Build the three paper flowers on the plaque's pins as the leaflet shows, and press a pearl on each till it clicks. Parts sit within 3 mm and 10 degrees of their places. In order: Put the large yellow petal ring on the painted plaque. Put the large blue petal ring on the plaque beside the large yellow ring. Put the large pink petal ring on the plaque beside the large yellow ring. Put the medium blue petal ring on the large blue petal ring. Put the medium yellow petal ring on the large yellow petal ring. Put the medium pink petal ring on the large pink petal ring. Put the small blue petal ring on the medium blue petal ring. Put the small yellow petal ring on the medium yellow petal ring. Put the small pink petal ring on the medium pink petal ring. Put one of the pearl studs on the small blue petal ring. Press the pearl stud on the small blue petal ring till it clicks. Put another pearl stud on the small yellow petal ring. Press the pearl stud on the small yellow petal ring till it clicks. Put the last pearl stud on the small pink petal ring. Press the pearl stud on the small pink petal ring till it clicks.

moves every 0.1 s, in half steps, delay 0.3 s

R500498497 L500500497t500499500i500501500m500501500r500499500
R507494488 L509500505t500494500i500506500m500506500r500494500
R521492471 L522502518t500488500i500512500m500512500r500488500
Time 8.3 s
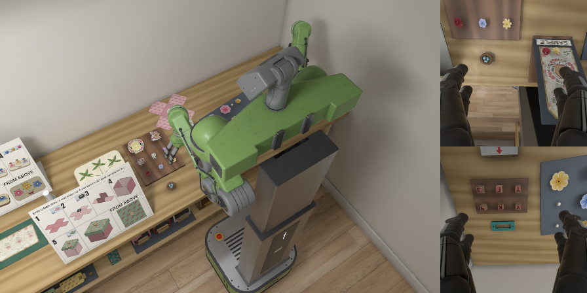C558 R590851591500600500417500445126t518426647i518574647m482574647r482426647e582815520 L460850464500600500583500556126t518574647i518426647m482426647r482574647e499813402

R542492452 L540504536t500489500i500512500m500512500r500488500
R561494436 L556506552501502498500t500491500i500511500m500511500r500489500
R576498428 L568506562t500494500i500511500m500511500r500489500
R583504428 L572506567503502500500t500495500i500511500m500511500r500489500
R586506431 L572508570503502500500t500495500i500511500m500511500r500489500
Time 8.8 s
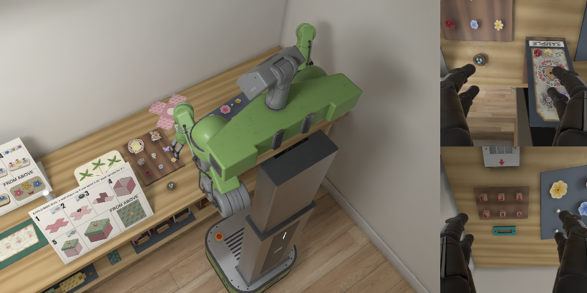C558 R599849583500600500417500445126t518426647i518574647m482574647r482426647e585815512 L467851471500600499583500555106t518561647i518440647m482440647r482560647e496814405

R586504431 L573508571501504498500t500493500i500511500m500511500r500489500
R586500428 L572506570t500492500i500511500m500511500r500489500
R582494425 L567506566t500492500i500504500m500504500r500496500
R582490423e511494478 L558504553t500491500i500504500m500504500r500496500e506500546
R581486421 L543502539503502500500t500491500
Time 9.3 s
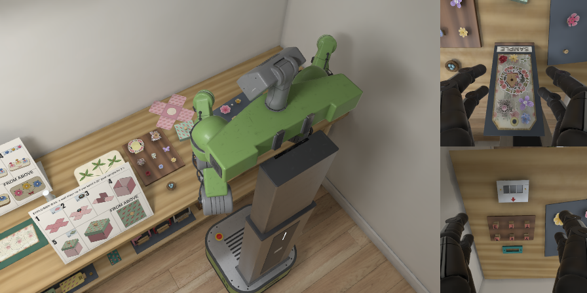C558 R620850565500600500417500445126t518426647i518574647m482574647r482426647e592816499 L487853490499600499585501553080t518551647i518456647m482456647r482544647e493817418

R579484420 L525500523t500499500i500508499m500508499r500492499
R575482419 Lt500490498i500521496m500521496r500479496
R575476419 Lt500498500i500502500m500502500r500498500
R572474419 L498500496501500498500t500498500i500494501m500494501r500506501
R569474420
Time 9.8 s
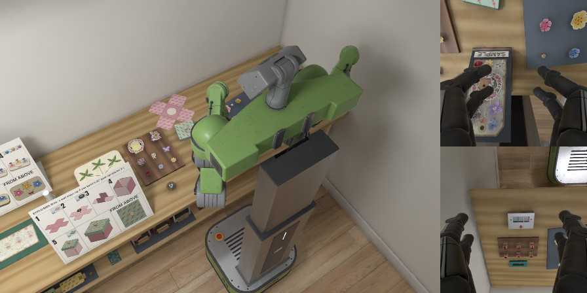C558 R641847545499600500417500445126t518426647i518574647m482574647r482426647e596812489 L496854499499600499585501552060t518542647i518466646m482466646r482534646e495817427

R568474421
R556476432 Li500498500m500498500r500502500
R542480449
R523486469
R507494485
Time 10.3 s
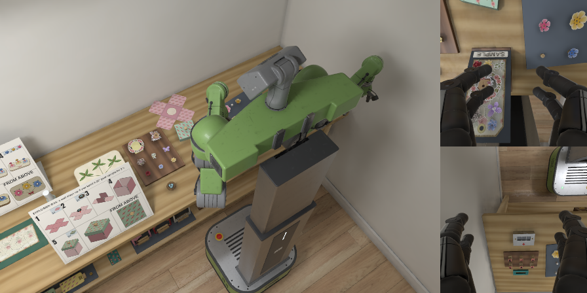C558 R659841525499600500417500444126t518426647i518574647m482574647r482426647e601805482 L496854499500600500585500552063t518539647i518460647m482460647r482540647e494817427

hold
R498498499
hold
hold
hold
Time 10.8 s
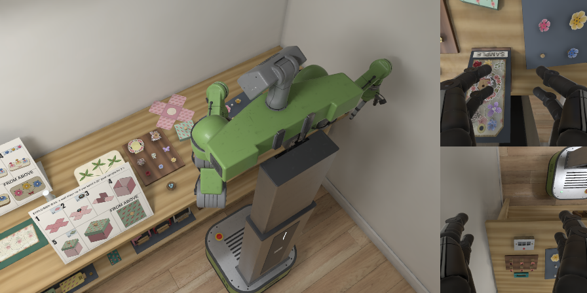C558 R662839521500600500417500445126t518426647i518574647m482574647r482426647e602804481 L496854499500600500585500552063t518540647i518460647m482460647r482540647e494817426

hold
R498498496 L498498496
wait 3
B501500499
B505501491
B513501476
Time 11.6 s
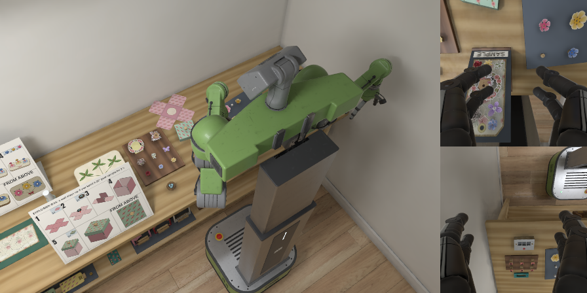C558 R662839521500600500417500445126t518426647i518574647m482574647r482426647e602804481 L496854499500600500585500552063t518540647i518460647m482460647r482540647e494817426

B521502460
B529503447
B534503437
B538502430
B539502428
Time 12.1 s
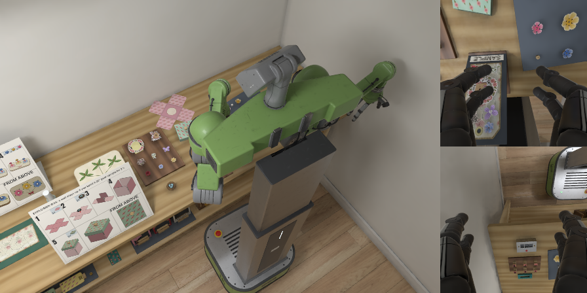C558 R667839515500600500412500452126t518426647i518574647m482574647r482426647e603804481 L500854507500600500589500545063t518540647i518460647m482460647r482540647e490817438

L501500498 B539503429
B535503434
B530502443
B524502456
B516502471
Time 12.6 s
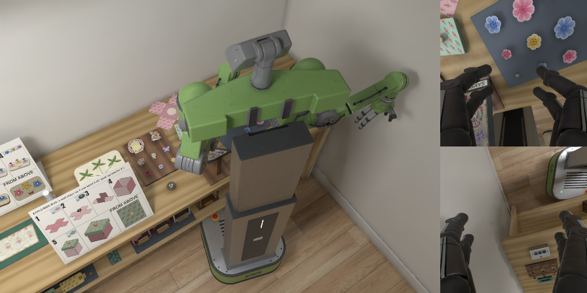C558 R675839500500600500403500475126t518426647i518574647m482574647r482426647e606804481 L511854534500600500598500521063t518540647i518460647m482460647r482540647e486817468

R498498496501500498500 B507501487
R498496493
hold
R498498496
hold
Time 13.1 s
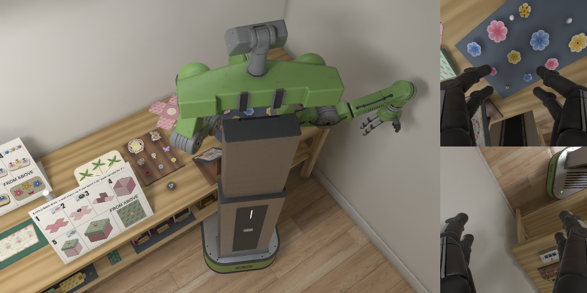C558 R678839491500600500401500487126t518426647i518574647m482574647r482426647e606804481 L519855544500600500600500510063t518540647i518460647m482460647r482540647e486817479

hold
hold
hold
hold
hold
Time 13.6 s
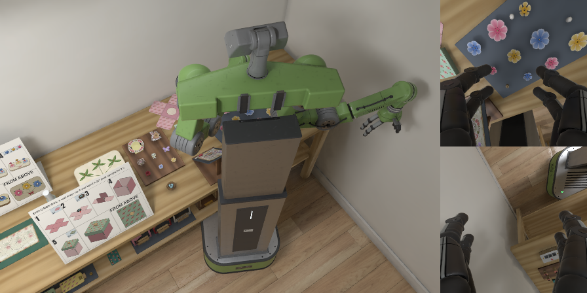C558 R678839491500600500401500487126t518426647i518574647m482574647r482426647e606804481 L519854544500600500600500510063t518540647i518460647m482460647r482540647e486817479

L514508501
L534520510e514504517
L554534519500502500500e524502525
L569544523
L579554524501502498500
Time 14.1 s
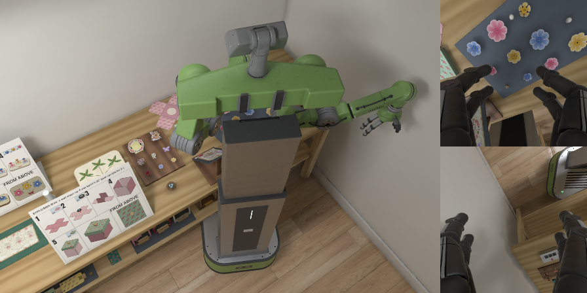C558 R678839491500600500401500487126t518426647i518574647m482574647r482426647e606804481 L521856544500600500600500510063t518540647i518460647m482460647r482540647e487818481

L580556525
L580554525503502497500
L582552526503504497500
L583550525
L585548526503502497500
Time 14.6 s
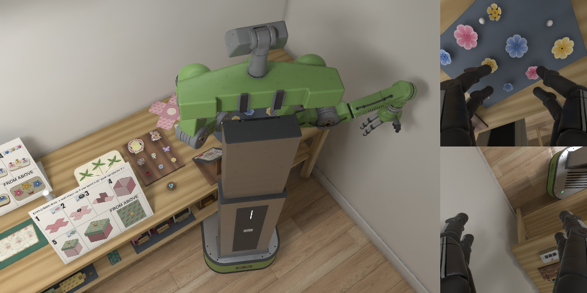C558 R678839491500600500401500487126t518426647i518574647m482574647r482426647e606804481 L540869551499600499600501508063t518540647i518460647m482460647r482540647e498822491

L582548526503502497500
L575548523503502497500
L553544515503502497500
L530534507
L512520502
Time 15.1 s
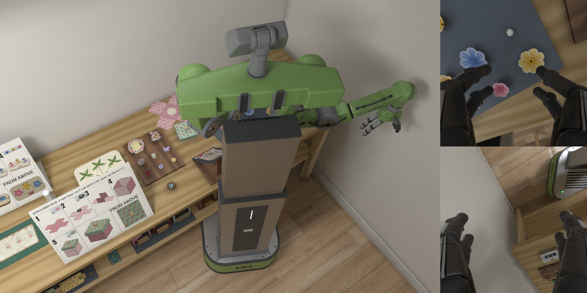C558 R678839491500600500401500487126t518426647i518574647m482574647r482426647e606804481 L562882558499600499600501505063t518540647i518460647m482460647r482540647e513820502

hold
L498498499
hold
hold
hold
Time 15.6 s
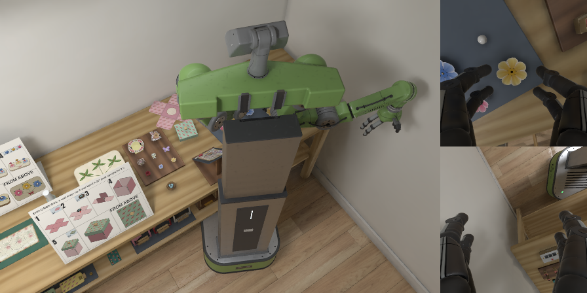C558 R678839491500600500401500487126t518426647i518574647m482574647r482426647e606804481 L569889559500600500600500505063t518540647i518460647m482460647r482540647e516820504

L496518499500502500500t500495500i500505500m500505500r500495500
L493534496500504500500t500493499i500510499m500510499r500490499
L493540496t500498500i500502500m500502500r500498500
L495532496501502498500t500496499i500505499m500505499r500495499
L497520497t500501500i500499500m500499500r500501500
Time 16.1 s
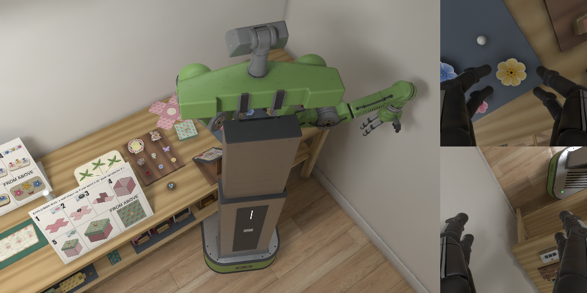C558 R678839491500600500401500487126t518426647i518574647m482574647r482426647e606804481 L568891560500600500600500504059t518537647i518462647m482462647r482538647e515821504

hold
Lm500498501
Li500498501r500502501
Lt500498501i500502501m500502501r500498501
Lt500496500i500504500m500504500r500496500
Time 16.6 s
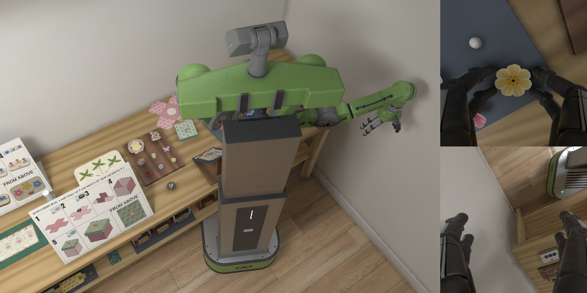C558 R678839491500600500401500487126t518426647i518574647m482574647r482426647e606804481 L568897560500600500600500502053t518535646i518466646m482466646r482534647e515821504

L497502497t500495500
Lt500499500i500503500m500503500
Lt500499500i500502500m500503500r500498500
Li500502500r500498500
Lm500503500
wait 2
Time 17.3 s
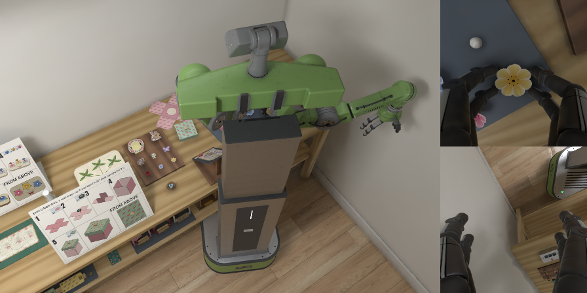C558 R678839491500600500401500487126t518426647i518574647m482574647r482426647e606804481 L568897560500600500600500502046t518531647i518469647m482469647r482531647e515821504

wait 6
L497498497
L497494497
L498488499
L500482497
L498480496
L498478496
L498484499
hold
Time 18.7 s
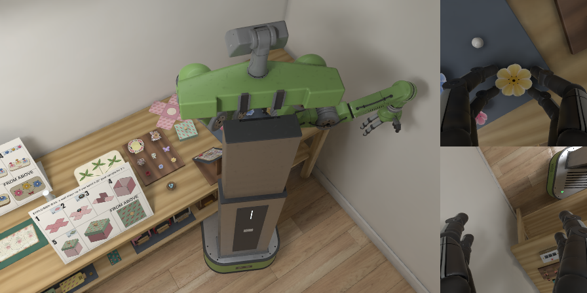C558 R678839491500600500401500487126t518426647i518574647m482574647r482426647e606804481 L568895559500600500600500502046t518531647i518470647m482470647r482531647e515821503

hold
L485482496500494500500
L470462493500486500500
L439454489500476500500
L413454485499470502500
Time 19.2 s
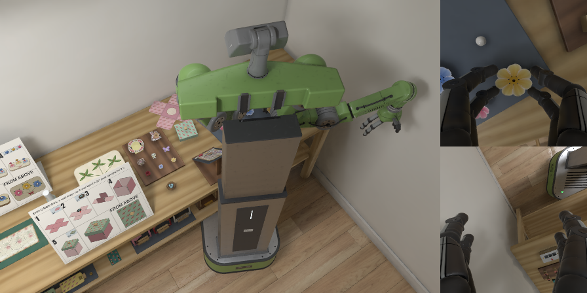C558 R678839491500600500401500487126t518426647i518574647m482574647r482426647e606804481 L567892559500600500600500503046t518531647i518470647m482470647r482531647e514821503

L396462484499468502500
L392468489499466502500
L390474492499466502500
L389478493499466502500
L387482495497466503500
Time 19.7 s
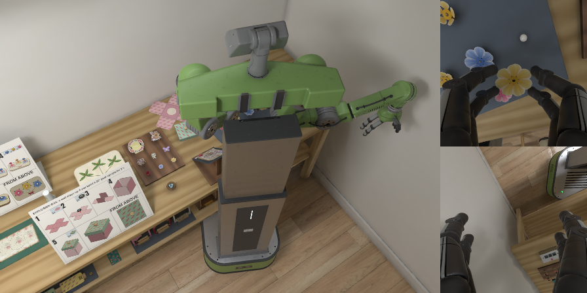C558 R678839491500600500401500487126t518426647i518574647m482574647r482426647e606804481 L548881557501600501596499526046t518531647i518470647m482470647r482531647e500826494

L387484495497466503500
L386486497499466502500
L385488498499466502500
L385492498499466502500
L385494498500466503500
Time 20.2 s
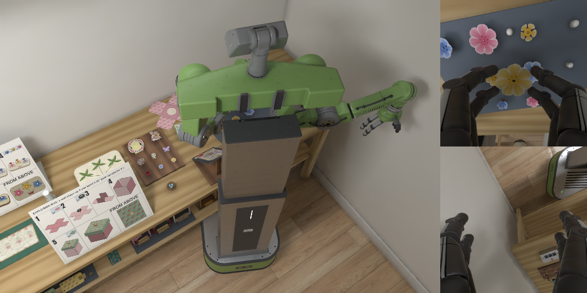C558 R678839491500600500401500487126t518426647i518574647m482574647r482426647e606804481 L519876556501600500584499555046t518531647i518470647m482470647r482531647e487828486

L385494498500466503500
L384496495499466502500
L384498492499464502500
L387500489499466502500
L385500485499466502500
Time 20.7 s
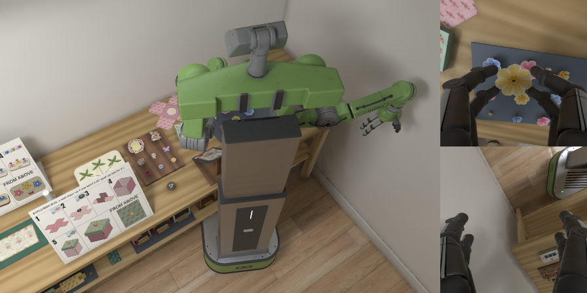C558 R678839491500600500401500487126t518426647i518574647m482574647r482426647e606804481 L490874556501600500563499577046t518531647i518470647m482470647r482531647e479828481

L386500481500466503500
L385502475500466503500
L388504469499466502500
L390504463499466502500
L393502460500466503500
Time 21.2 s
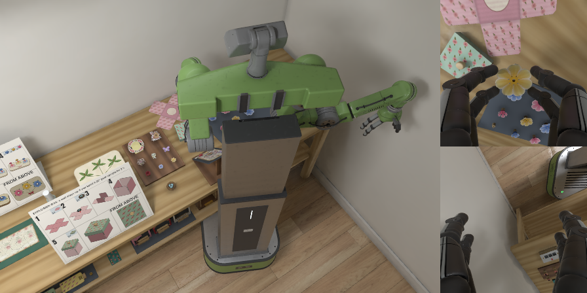C558 R678839491500600500401500487126t518426647i518574647m482574647r482426647e607804481 L460874553501600500536499593046t518531647i518470647m482470647r482531647e474828479

L394504456500466503500
L396504450499466502500
L398506444499466502500
L401506441499466502500
L403504438499466502500
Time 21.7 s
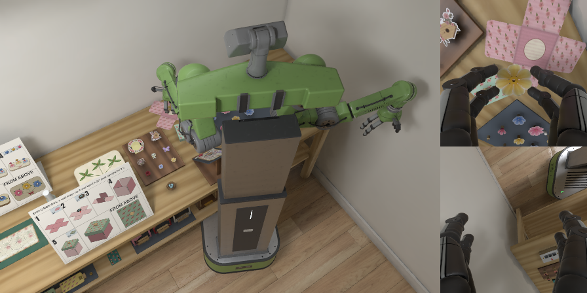C558 R678839491500600500401500487126t518426647i518574647m482574647r482426647e606804481 L432875543501600500506499600046t518531647i518470647m482470647r482531647e469828478

L406504435499466502500
L408506432497466503500
L410506430497466503500
L411504426499466502500
L413504426499466502500
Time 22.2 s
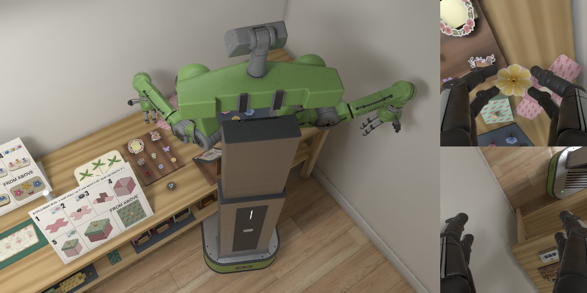C558 R678839491500600500401500487126t518426647i518574647m482574647r482426647e607804481 L407876528501600500476500597046t518531647i518470647m482470647r482531647e462828477

L415506424500466503500
L416506423500466503500
L417506421499466502500
L419506420499466502500
L421508419499466502500
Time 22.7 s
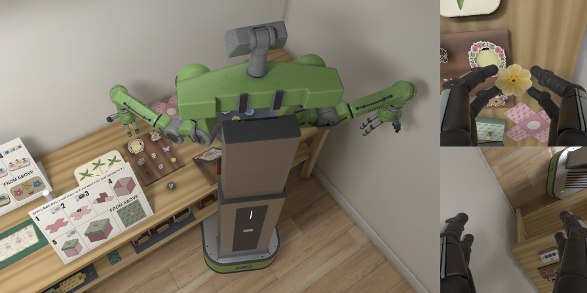C558 R678839491500600500401500487126t518426647i518574647m482574647r482426647e607804481 L384878509501600500447500585046t518531647i518470647m482470647r482531647e451828476

L421510419499466502500
L423512421499468502500
L430516424499470502500
L446520440500474503500
L465520458500480503500
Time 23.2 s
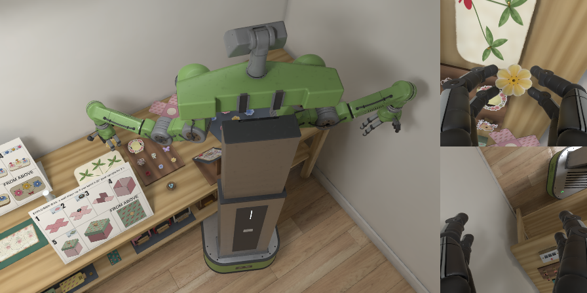C558 R678839491500600500401500487126t518426647i518574647m482574647r482426647e607804481 L363880488501600500424501564046t518531647i518470647m482470647r482531647e436824472

L484512479
L495504493
hold
L502498501499500502500
hold
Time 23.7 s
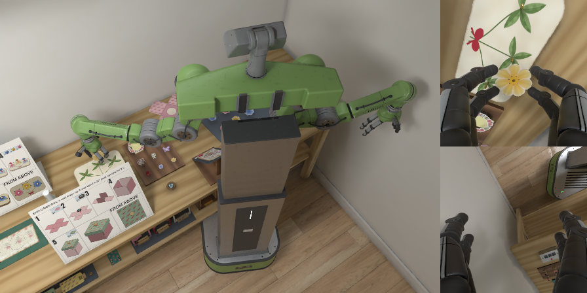C558 R677839491500600500401500487126t518426647i518574647m482574647r482426647e606804481 L353884476501600500414501551046t518531647i518470647m482470647r482531647e429823469

L500500497
L496504486
L492508475
L492512472
L495514478
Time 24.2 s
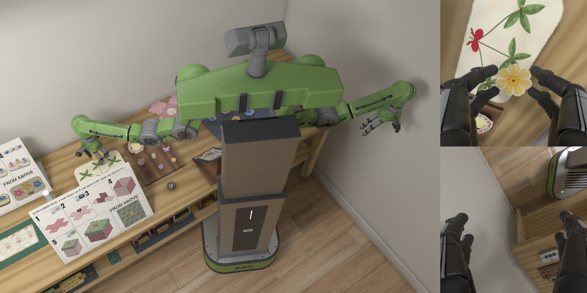C558 R678839491500600500401500487126t518426647i518574647m482574647r482426647e606804481 L353884476500600500414500551046t518531647i518470647m482470647r482531647e429823468

L497510487
L499506494
L500504500
L502504501
L502504501
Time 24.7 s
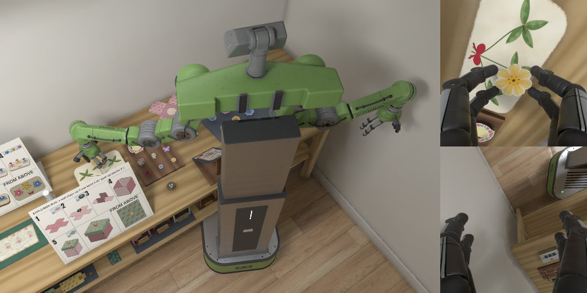C558 R678839491500600500401500487126t518426647i518574647m482574647r482426647e606804481 L351887471500600500414500551046t518531647i518470647m482470647r482531647e427823467

L501504498
L501502498
hold
hold
hold
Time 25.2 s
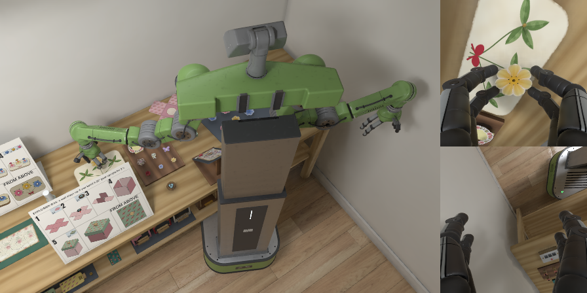C558 R678839491500600500401500487126t518426647i518574647m482574647r482426647e606804481 L351889471500600500414500551046t518531647i518470647m482470647r482531647e427823467

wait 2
L504498501
hold
Lt500499500i500502500r500498500
Lm500501500
hold
